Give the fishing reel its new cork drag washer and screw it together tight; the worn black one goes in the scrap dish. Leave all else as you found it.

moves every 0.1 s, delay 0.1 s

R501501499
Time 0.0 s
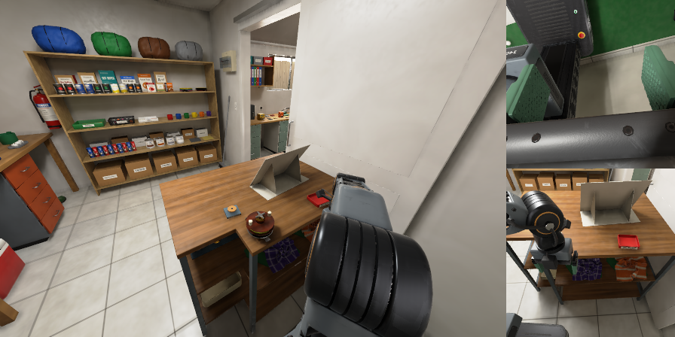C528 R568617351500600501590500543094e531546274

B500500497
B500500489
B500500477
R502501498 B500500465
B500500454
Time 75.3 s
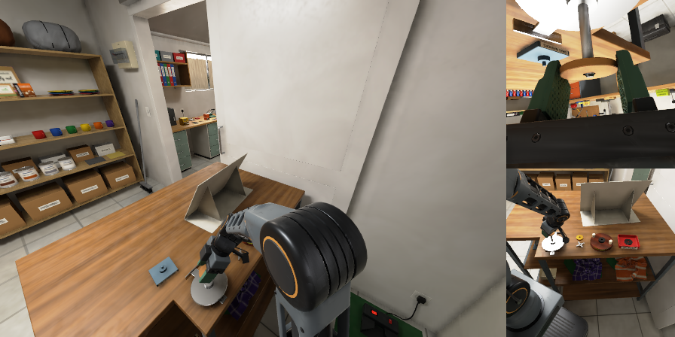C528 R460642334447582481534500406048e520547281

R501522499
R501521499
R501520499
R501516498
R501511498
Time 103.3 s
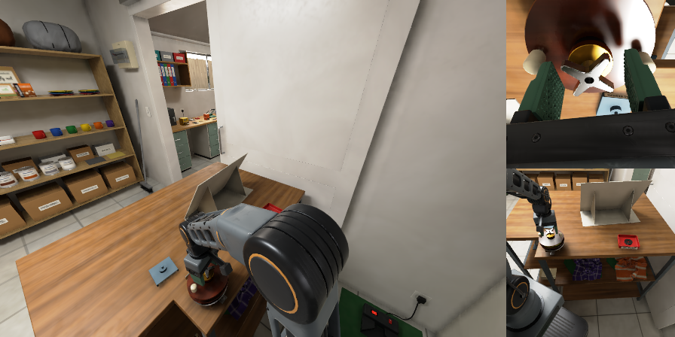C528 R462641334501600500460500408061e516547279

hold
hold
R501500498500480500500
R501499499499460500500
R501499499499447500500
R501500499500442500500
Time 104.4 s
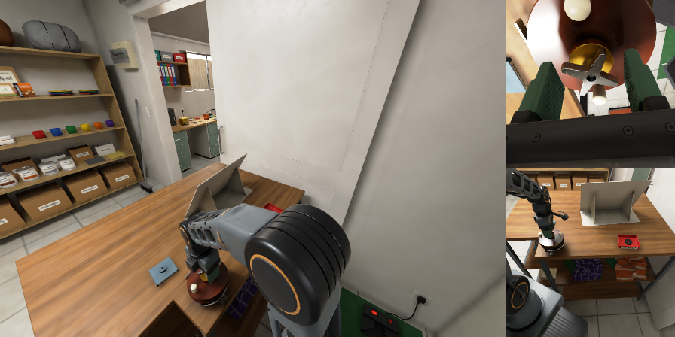C528 R462641334500600500587500451061e516547279

R500500499500438500500
R500500499500438500500
R501500498500439500500
R501500498500439499500
R501501498500438499500
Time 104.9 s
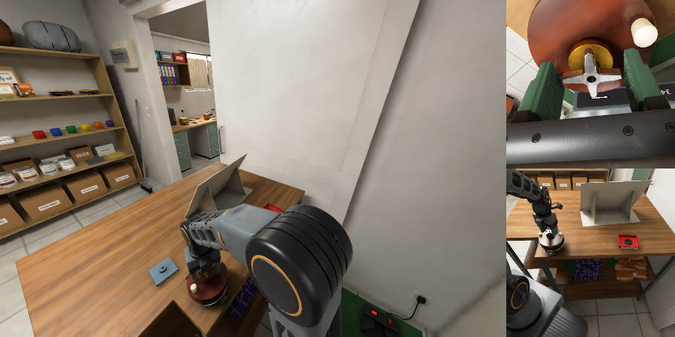C528 R462641334499600501582500557061e516547278

R501501499499438499500
R501501499499438500500
R500500499500439500500
R500500498500439500500
R501500498500438500500
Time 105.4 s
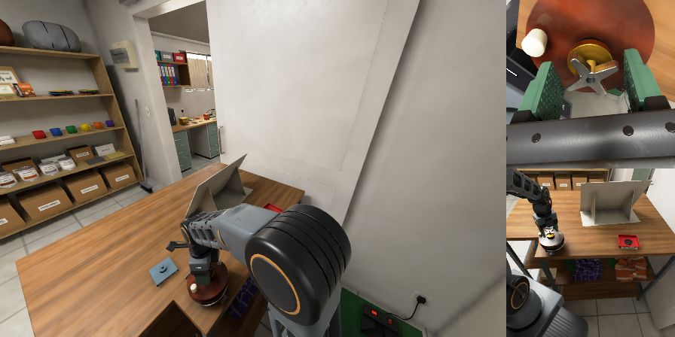C528 R462641334499600500486500599061e516547279

R501500499500439500469
R501500499500443500500
R501500498500452500464
R501501498500470500500
hold
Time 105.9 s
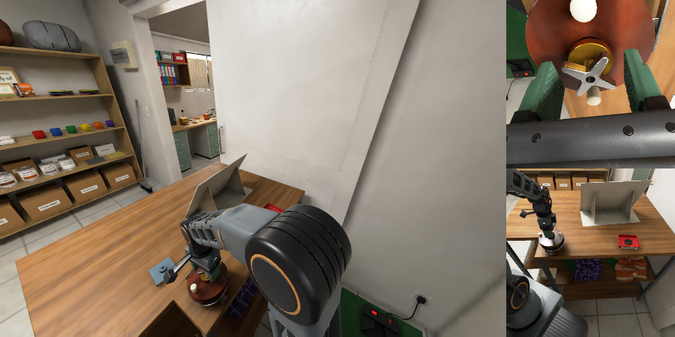C528 R462641334500600499410500544057e516547279

hold
hold
hold
R500500499500503500500
R500500499500520500500
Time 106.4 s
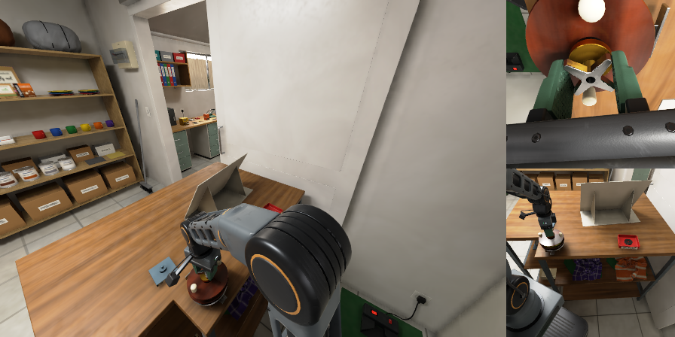C528 R462641334500600499408500540040e516547279

R500500499500539500500
R500500499500552500500
R501500499500558500500
R501500499501561500500
R501500499501562500500
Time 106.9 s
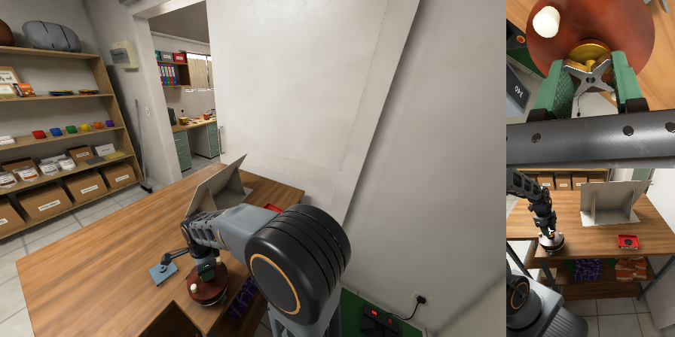C528 R462641334499600499465500594040e516547279

R501500499501562500500
R501500498501561500500
R501500498501561500500
R501500498501562500500
R501500498501562500500
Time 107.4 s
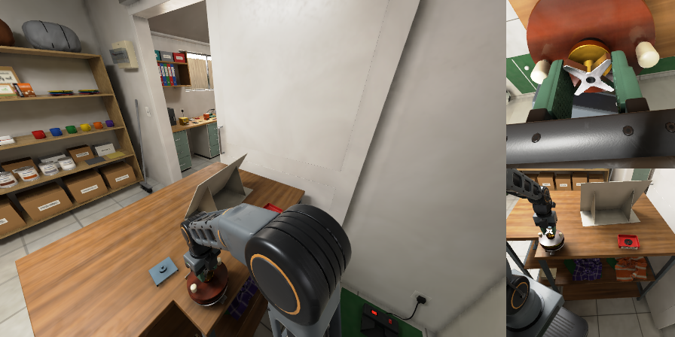C528 R462641334499600500568501573040e516547279

R501500498501562500500
R501500498501561500500
R500500498501561499500
R500500498501561499500
R500500498501562499500
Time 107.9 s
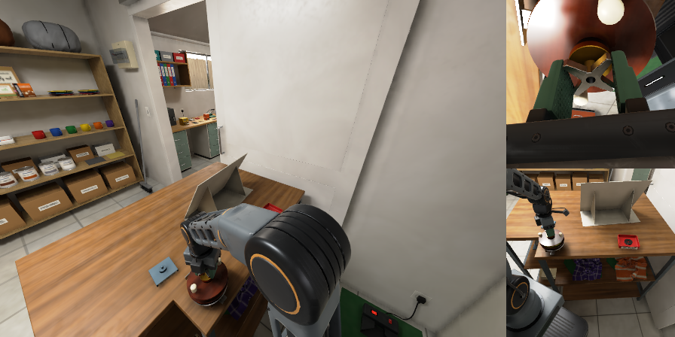C528 R462641334500600500596500471040e516547279

R500500498501562499500
R500500498501562499500
R500500498501561499500
R500500498501560499500
R500500498501556499500
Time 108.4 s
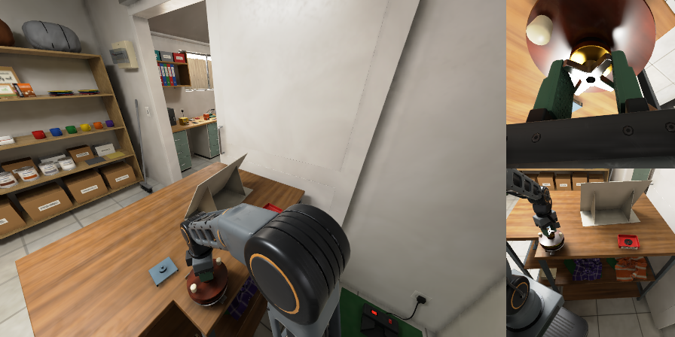C528 R462641334500600500517500401040e516547279

R500500498501549500521
R500500498501530500500
R500500499501512499500
hold
hold
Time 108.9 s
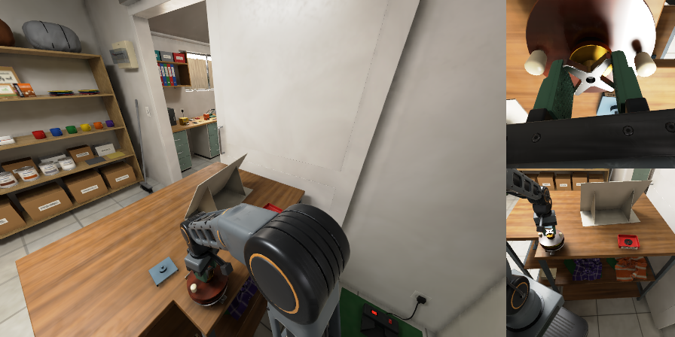C528 R463641334500600499460500409040e516547279

hold
R500500498500499500500
hold
hold
R501501499
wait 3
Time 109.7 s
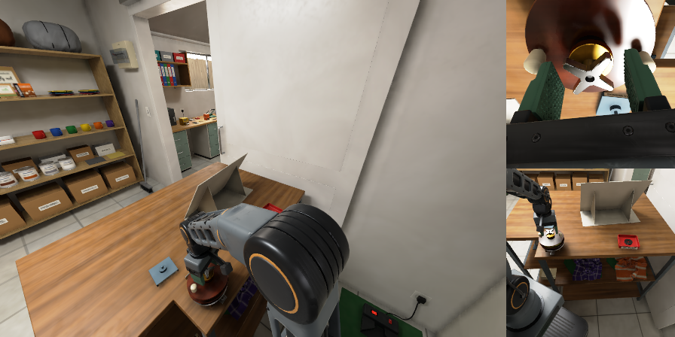C528 R462641334500600499460500408061e516547279

R501500498500480500500
R501500498500460500500
R500500499500447500500
R500500499500442500500
R500501499500439500500
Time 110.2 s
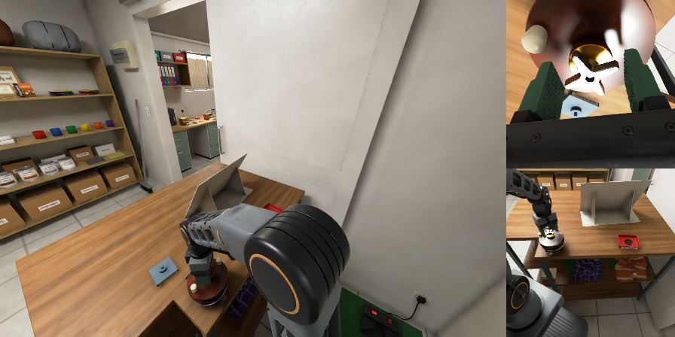C528 R462641334501600500517500401061e516547279

R501501498500438500500
R501500499500438500500
R501500499500438500500
R501500499500439499500
R501500498500439499500
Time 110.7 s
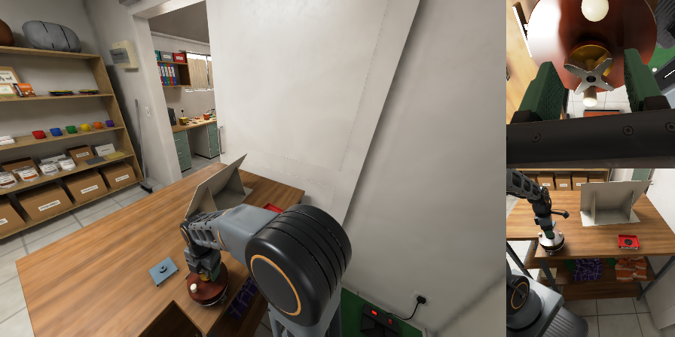C528 R462641334500600501596501472061e516547279

R500500498499438500500
R500501498499438500500
R501501499500439500500
R501500499500439500500
R501500499500438499500
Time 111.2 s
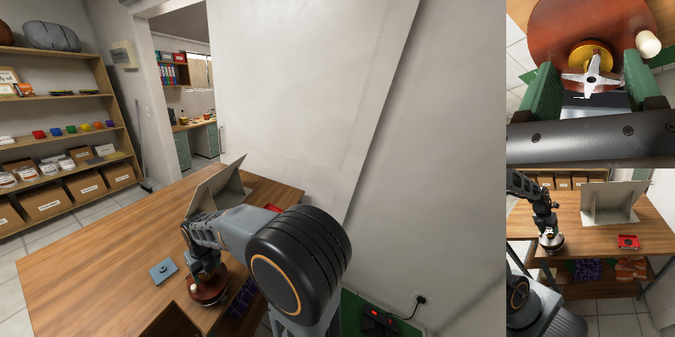C528 R462641334499600500568500573061e516547279

R500501499500438499500
R500501498500439500500
R501500498499439500500
R501500498500438500500
R501500499500439500468
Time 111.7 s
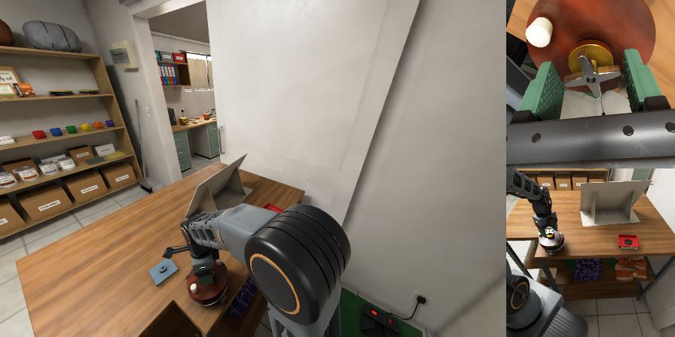C528 R462641334500600499464501593061e516547279

R501500499500444500500
R501500499500452500464
R500501499500470500500
hold
hold
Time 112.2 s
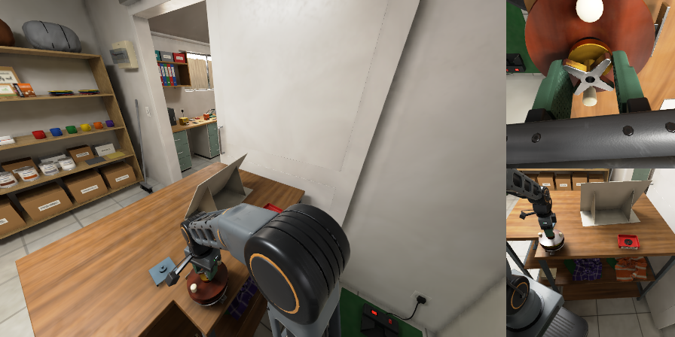C528 R462641334500600499408500540041e516547279

R500500499500503500500
R500500499500520500500
R500500499501539500500
R500500499501553500500
R500500499501559500500
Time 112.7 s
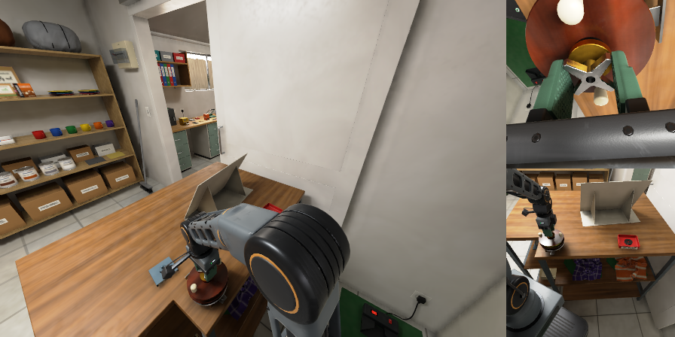C528 R462641334500600499429500570040e516547279

R500500499501561500500
R500500499501561500500
R500500499501562500500
R500500499501562500500
R500500498501562500500
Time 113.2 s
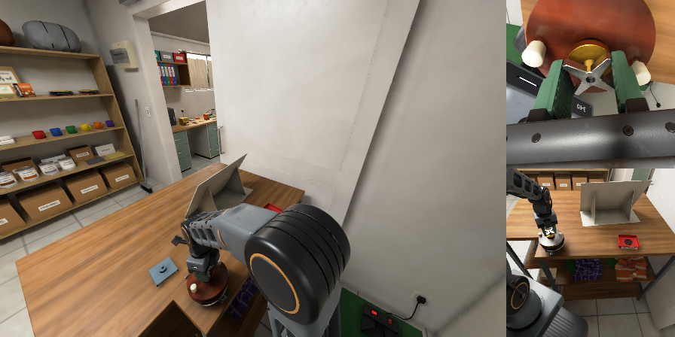C528 R462641334499600499530501595040e516547279

R500500498501561500500
R500500498501562499500
R500500498501562499500
R500500498501562499500
R500500498501561499500
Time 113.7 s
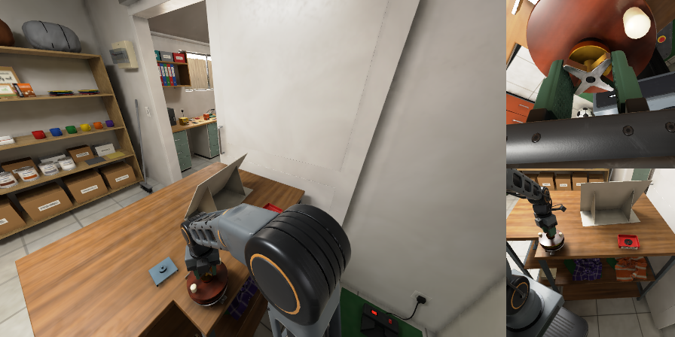C528 R462641334499600500599501515040e516547279

R500500498501562499500
R500500498501562499500
R500500498501561499500
R500500498501561500500
R500500498501562500500
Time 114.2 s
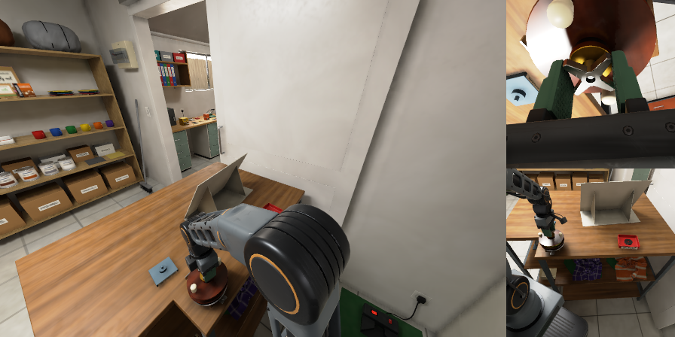C528 R462641334500600500558500418040e516547279

R500500498501561500500
R500500498501557500500
R500500498501549499521
R500500498501530499500
hold
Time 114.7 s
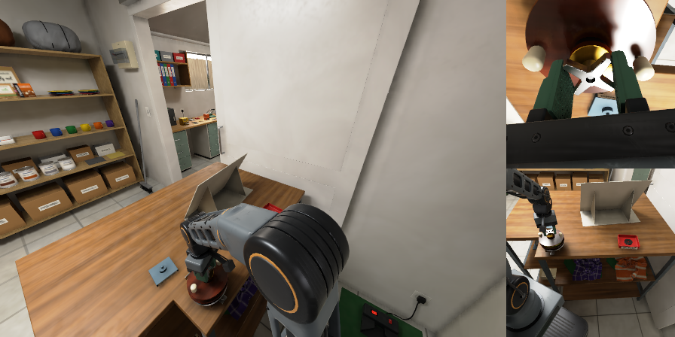C528 R462641334500600499464499407040e516547279

hold
hold
hold
R501501499500500500500
hold
